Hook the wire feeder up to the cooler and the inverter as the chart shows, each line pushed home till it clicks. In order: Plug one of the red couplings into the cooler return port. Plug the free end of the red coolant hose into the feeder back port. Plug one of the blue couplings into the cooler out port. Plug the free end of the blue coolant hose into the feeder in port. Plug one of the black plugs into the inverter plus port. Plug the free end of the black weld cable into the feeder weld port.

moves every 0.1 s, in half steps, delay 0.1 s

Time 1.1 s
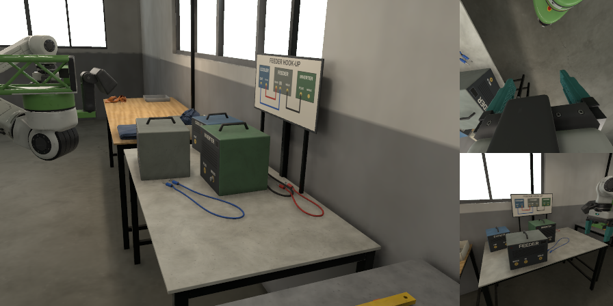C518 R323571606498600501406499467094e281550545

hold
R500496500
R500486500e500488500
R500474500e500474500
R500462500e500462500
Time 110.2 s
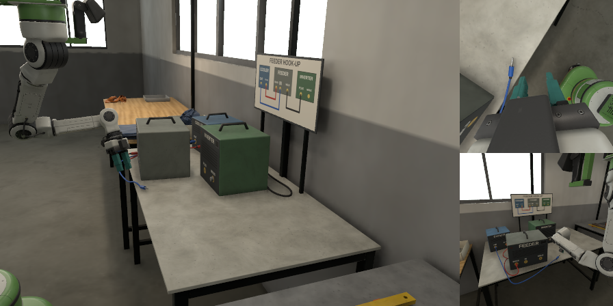C518 R391639614532591473455490411041e293591604

hold
hold
R509514511502504499500
R520530523504506500500
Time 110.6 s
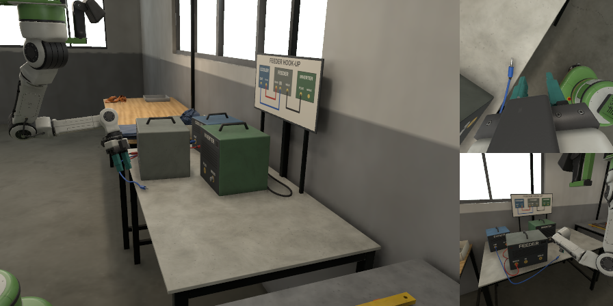C518 R391639614532591473455490411041e293591604

R528540529506508498500
R532544534508510497500
R531546537508510497500e538516511
R531546537508510497500
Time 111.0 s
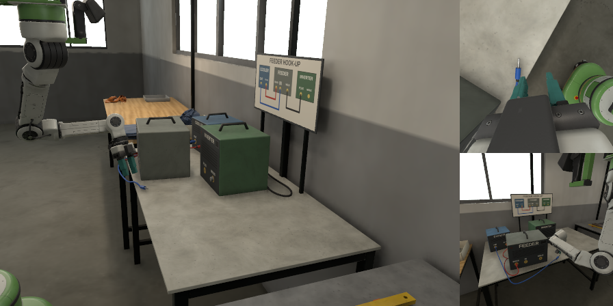C518 R396647620531591474449493414041e299593608

R532546534508508497500
R530546531507508496500
R523544521505506497500
R518540510
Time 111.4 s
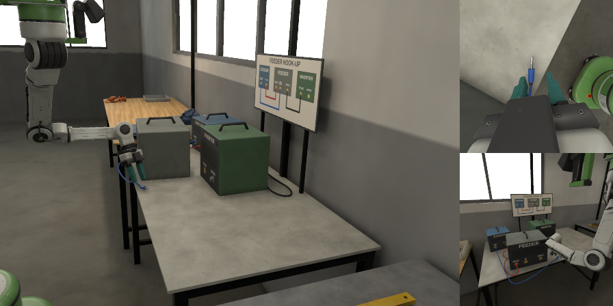C518 R403658627532592476443498418041e308596610

R514534500
R508528495
R504516495
hold
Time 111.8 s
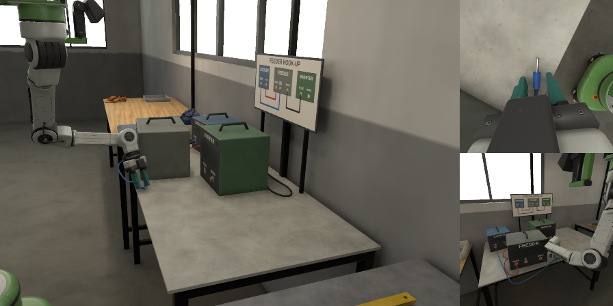C518 R406665628532592477442500418041e312597610

hold
R498498501500502500460
hold
hold
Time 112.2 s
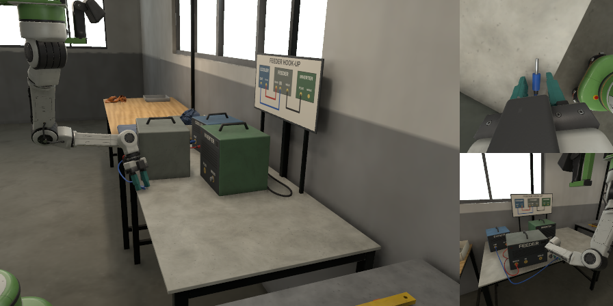C518 R406666628532592477442500419041e312598610

hold
hold
hold
hold
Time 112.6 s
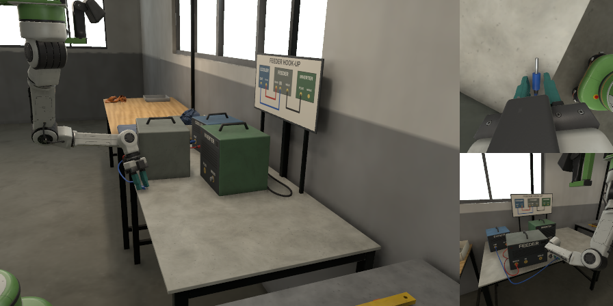C518 R406666628532592477442500419026e312597610

hold
hold
hold
R500496500
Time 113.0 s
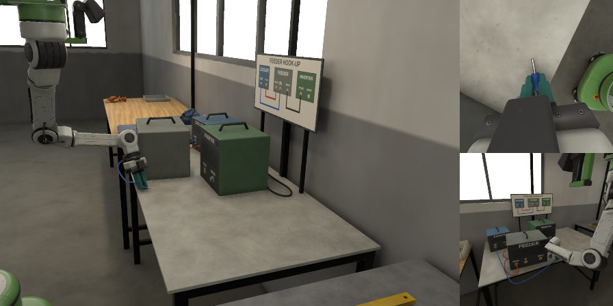C518 R406666628532592477442500419015e312597610

R500484500500498500500e498502494
R500468500500496500500
R501458502500490500500
R501456502500486500500
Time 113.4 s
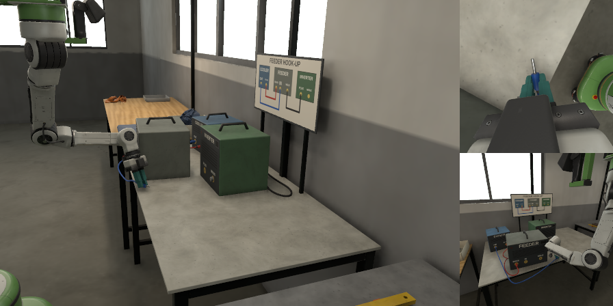C518 R406663628532592477443500418015e311598609

R502464499500488500500
R500476500500492500500
R500488500500494500500
hold
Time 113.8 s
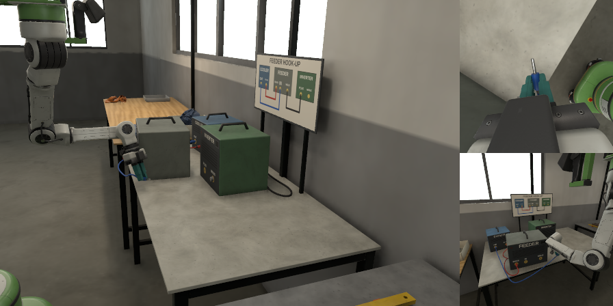C518 R406655628534592480450500413015e309597609

hold
hold
R482492505501496502500
R461484513501490502500
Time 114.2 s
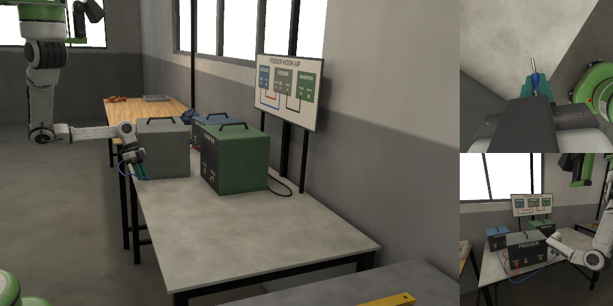C518 R406654628534592481451500413015e309597609

R439478527501482502500
R428478540502478503500e445482478
R423482554502474503500e452482477
R426488567500472504500e461484484
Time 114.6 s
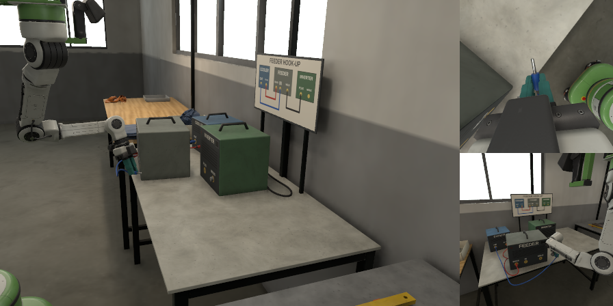C518 R393650635535593487464501407015e299593606

R433494577500472504500e473486496
R439498582502474506500e485490503
R442502587502474506500
R447504591500474504500
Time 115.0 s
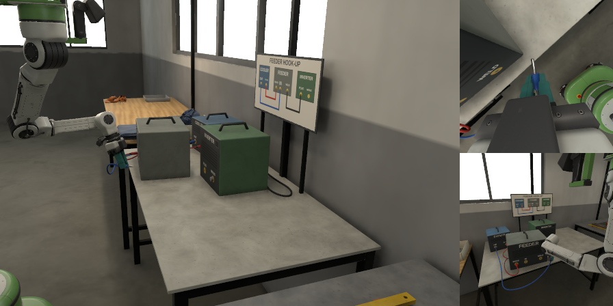C518 R378649652533594495483500401015e293590604

R450504592500474504500
R454504591500474504500
R457504595500474504500
R459504595500472504500
